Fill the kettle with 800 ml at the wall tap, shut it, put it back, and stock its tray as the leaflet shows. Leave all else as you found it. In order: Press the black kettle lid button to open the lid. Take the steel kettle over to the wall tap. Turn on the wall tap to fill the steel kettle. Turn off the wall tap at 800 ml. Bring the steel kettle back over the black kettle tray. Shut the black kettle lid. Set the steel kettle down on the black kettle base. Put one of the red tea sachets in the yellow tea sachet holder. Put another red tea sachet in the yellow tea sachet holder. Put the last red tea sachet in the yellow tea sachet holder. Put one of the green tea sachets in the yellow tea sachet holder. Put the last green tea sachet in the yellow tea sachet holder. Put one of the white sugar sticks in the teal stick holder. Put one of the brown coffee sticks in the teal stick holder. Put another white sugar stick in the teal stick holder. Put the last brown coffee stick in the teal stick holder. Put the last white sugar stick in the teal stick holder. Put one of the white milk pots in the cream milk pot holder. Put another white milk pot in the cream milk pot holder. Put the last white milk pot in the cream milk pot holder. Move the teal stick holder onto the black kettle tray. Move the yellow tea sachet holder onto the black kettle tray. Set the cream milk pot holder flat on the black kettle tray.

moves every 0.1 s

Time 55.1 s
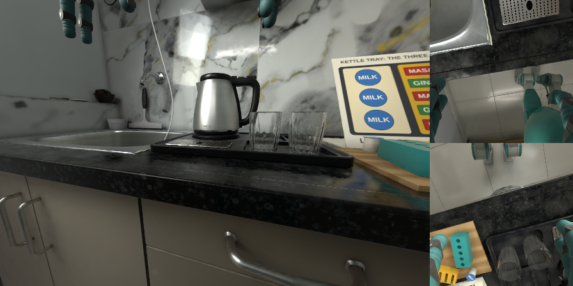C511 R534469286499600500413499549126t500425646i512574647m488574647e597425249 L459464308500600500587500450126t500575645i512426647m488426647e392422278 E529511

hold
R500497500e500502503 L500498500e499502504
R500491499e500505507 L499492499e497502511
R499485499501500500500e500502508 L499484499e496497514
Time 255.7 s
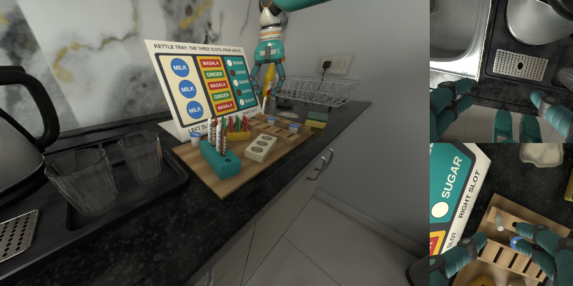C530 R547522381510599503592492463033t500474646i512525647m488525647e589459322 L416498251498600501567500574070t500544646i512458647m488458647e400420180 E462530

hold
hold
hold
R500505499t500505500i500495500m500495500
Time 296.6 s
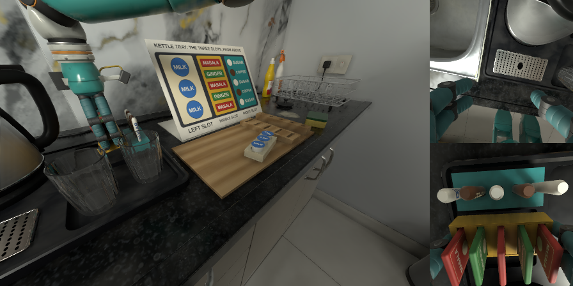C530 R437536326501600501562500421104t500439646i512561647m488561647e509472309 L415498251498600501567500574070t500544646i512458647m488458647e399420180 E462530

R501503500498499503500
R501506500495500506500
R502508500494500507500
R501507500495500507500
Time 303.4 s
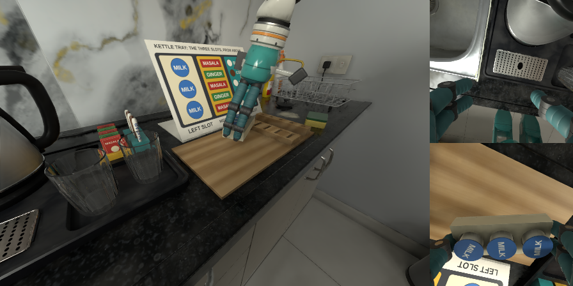C530 R515528326481598508460500408104t500440647i512561647m488561648e601456316 L415498251499600501567500574070t500544646i512458647m488458647e400420180 E462530

R453483496500485500500
R452483496500484500500
R451488495500483500500
R451489496500483501500
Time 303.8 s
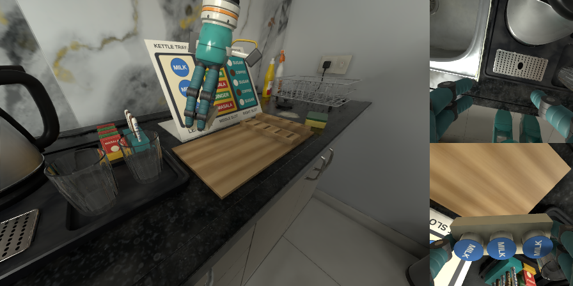C530 R493522324480598503484500401104t500440647i512561647m488561648e582462324 L416498251498600501567500574070t500544646i512458647m488458647e400420180 E462530

R451491496500482501500
R450492496500482500500
R450494495500482500500
R450496496501482500500
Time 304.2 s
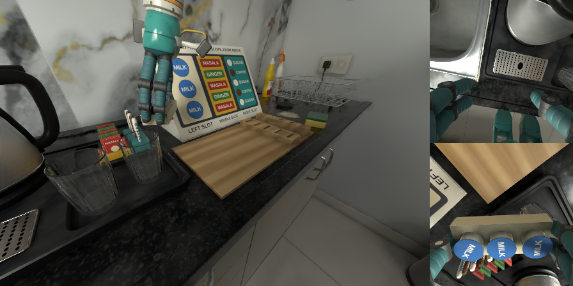C530 R471519321480598497512499401104t500440647i512561647m488561648e560465327 L416498251498600501567500574070t500544646i512458647m488458647e400420180 E462530

R450498496501482501500e450501496
R450499495501483501500
R450501495500483501500
R450506495500484500500
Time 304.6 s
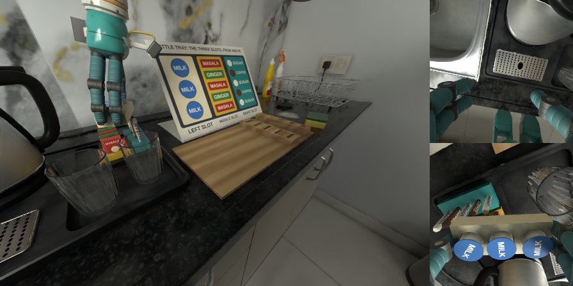C530 R449519319481598491538499408104t500440647i512561647m488561648e537466324 L415498251498600501567500574070t500544646i512458647m488458647e400420180 E462530

R451510496501485500500
R453515496501486501500
R459524497501488501500
R468530498501489501500
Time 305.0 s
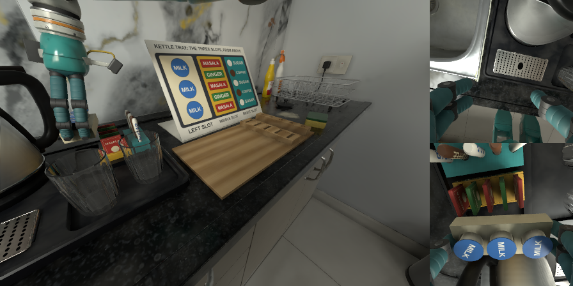C530 R430528317483598488557499418104t500440647i512561647m488561648e515470313 L416498251498600501567500574070t500544646i512458647m488458647e400420180 E462530

R481528499501492501500
R493521501501496501500
R499513501500498500500
R500507500500499500500
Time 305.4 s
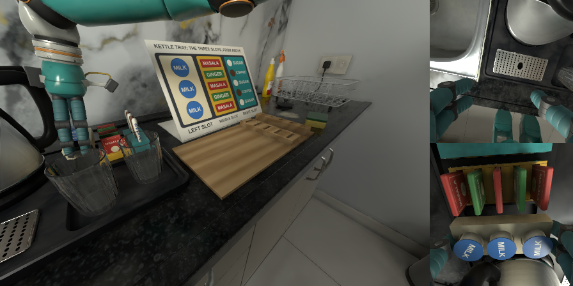C530 R426536317484598487562500422104t500440647i512561647m488561648e508475308 L416498251498600501567500574070t500544646i512458647m488458647e400420180 E462530

R499504500
hold
R500500500
hold
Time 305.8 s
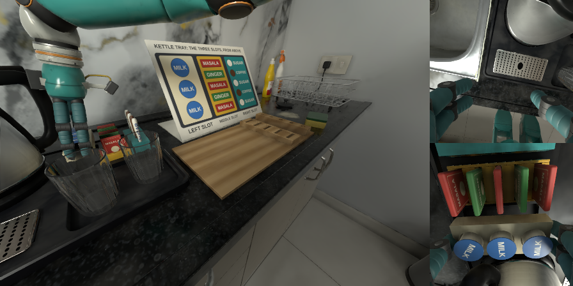C530 R426536317484598487562500422104t500440647i512561647m488561648e508475307 L416498251498600501567500574070t500544646i512458647m488458647e400420180 E462530

R501500500
R501506501
R501511501501500499500
R500511500
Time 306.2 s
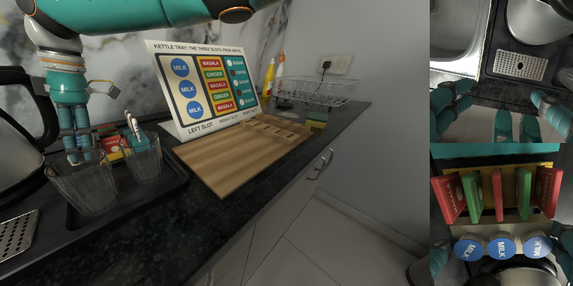C530 R426540317485598488562500422104t500440647i512561647m488561648e508476307 L416498251498600501567500574070t500544646i512458647m488458647e400420180 E462530

R500508500
R500507500
R500506500
R500505500
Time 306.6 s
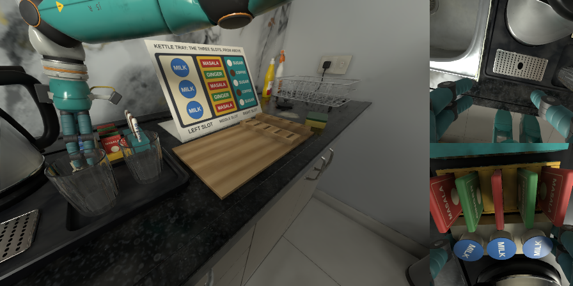C530 R426543317485598488562500422104t500440647i512561647m488561648e508478307 L416498251498600501567500574070t500544646i512458647m488458647e400420180 E462530

R500504500
R500503500
R500502500
R500502500
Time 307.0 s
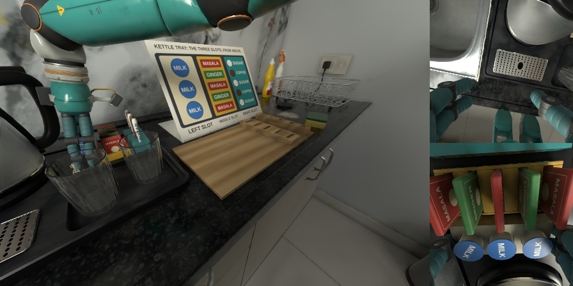C530 R426543317485598488562500422104t500440647i512561647m488561648e507478306 L416498251498600501567500574070t500544646i512458647m488458647e400420180 E462530

hold
hold
Rt500512501i500490501m500491501
Rt500499500i500500501m500500501
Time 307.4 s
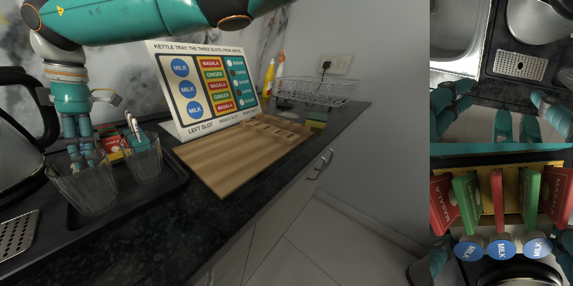C530 R426544317485598488562500422105t500439646i512561647m488561647e507478306 L416498251499600501567500574070t500544646i512458647m488458647e400420180 E462530

Rt500499500i500501500m500501500
R501500500t500498500i500502500m500502500
Rt500497500i500503500m500503500
R500497501t500490500i500508500m500508500
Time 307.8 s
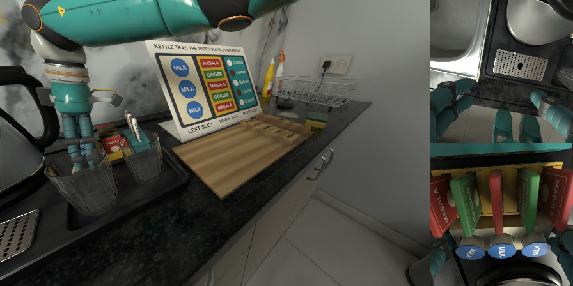C530 R427544317485598488562500422110t500437647i512565647m488565648e508479306 L416498251498600501567500574070t500544646i512458647m488458647e400420180 E462530

R500484500500502499500t500488500i500509500m500509500
R503468500501504499500t500487498m500507499
R511458499501507499500
R521455498501511498500t500498499
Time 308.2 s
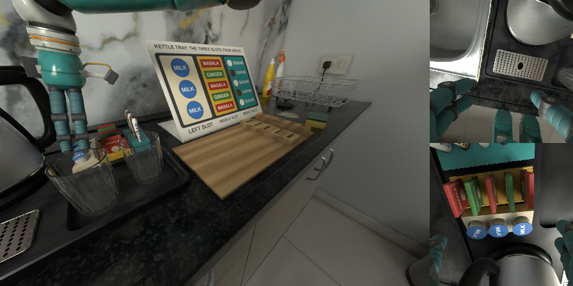C530 R430529317485598491555500417126t500425645i512573647m488573647e511472310 L416498251499600501567500574070t500544646i512458647m488458647e400420180 E462530

R530456496502514496500i500501500
R536459495502516496500
R539463494501517496500t500501500
R542467494501518495500
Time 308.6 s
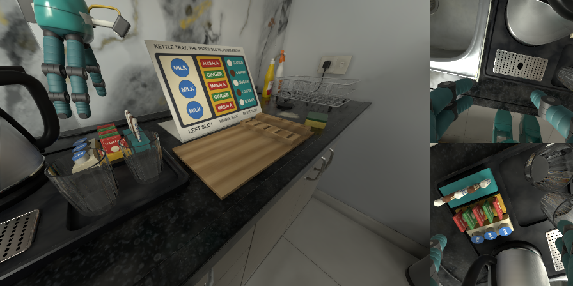C530 R446512315489599497533501406126t500425645i512574647m488574647e525461319 L416498251499600501567500574070t500544646i512458647m488458647e400420180 E462530

R545470494500518494500
R547473494500518495500
R547476494500517495500
R546480494499515495500
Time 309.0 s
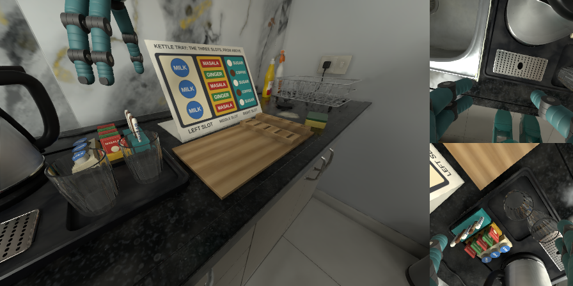C530 R467500312496600500507501400126t500425645i512574647m488574647e540453324 L416498251499600501567500574070t500544646i512458647m488458647e400420180 E462530

R536488495499513496500
R523495497499510497500
R513498499499506497500
R507499499500503498500
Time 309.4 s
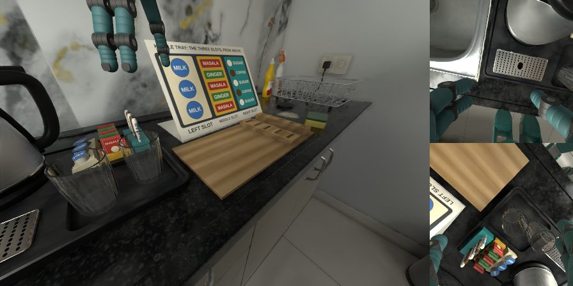C530 R476498311500600500494500400126t500425645i512574647m488574647e549451325 L415498251499600501567500574070t500544646i512458647m488458647e400420180 E462530

hold
hold
hold
R486502502499495500500
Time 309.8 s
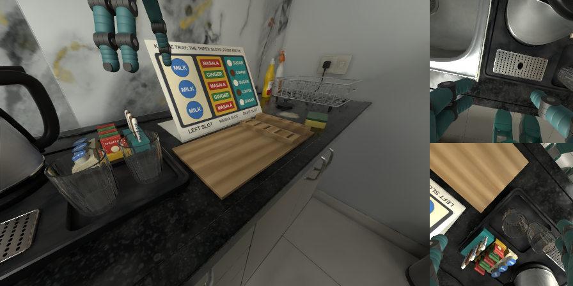C530 R476498311500600500494500400126t500425645i512574647m488574647e549451325 L416498251498600501567500574070t500544646i512458647m488458647e400420180 E462530

R472504504500490501500
R461510505500487502500
R455516506500485503500
R454521506500483503500
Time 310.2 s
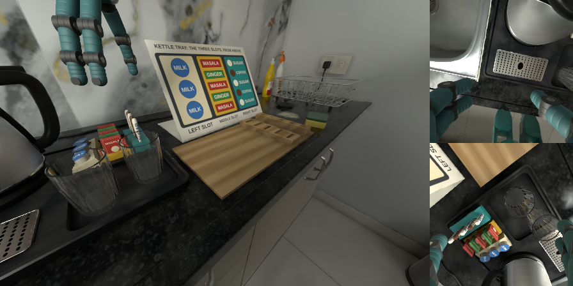C530 R458503314497600499516499401126t500425645i512574647m488574647e536454323 L416498251498600501567500574070t500544646i512458647m488458647e400420180 E462530

R454524506500482503500
R455526507500482503500
R457529506500482503500
R460533506500482503500
